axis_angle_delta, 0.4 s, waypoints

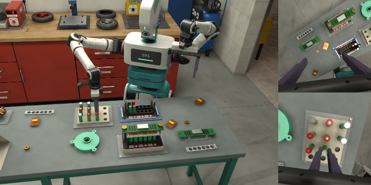R 475 -231 68, 0 0 -100, -93 -37 0, 20. L 437 250 395, 0 0 -100, 0 -100 0, 128. Base. Camera 1633 279 1094, -80 -17 -58, -23 97 4

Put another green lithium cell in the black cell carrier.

right position: -0.4 0.9 5.6; gripper: 1.2
left position: 0.0 0.0 0.0
base: 0.0 0.0 0.0
